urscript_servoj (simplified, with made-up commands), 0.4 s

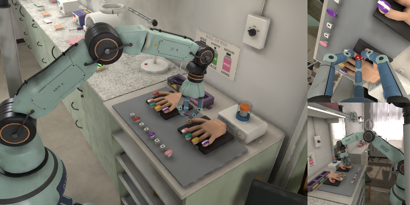R joints -9 39 63 -4 79 -13, 564 77 986, -16 -8 -98, 91 38 -18, 19, tips 0 -21 147, 14 7 148, -14 7 148. Torso joints 255. Base. Camera 287 -707 1619, 15 80 -58, 98 -18 -1
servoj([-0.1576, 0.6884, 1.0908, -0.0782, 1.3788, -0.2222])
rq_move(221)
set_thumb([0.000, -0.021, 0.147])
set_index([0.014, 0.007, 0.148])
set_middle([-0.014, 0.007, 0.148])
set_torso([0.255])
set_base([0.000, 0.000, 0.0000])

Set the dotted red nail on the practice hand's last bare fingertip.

servoj([-0.1816, 0.8228, 0.8509, -0.0881, 1.5391, -0.2040])
rq_move(249)
set_index([0.002, 0.005, 0.143])
set_middle([-0.004, 0.006, 0.144])
set_base([0.000, 0.000, 0.0001])
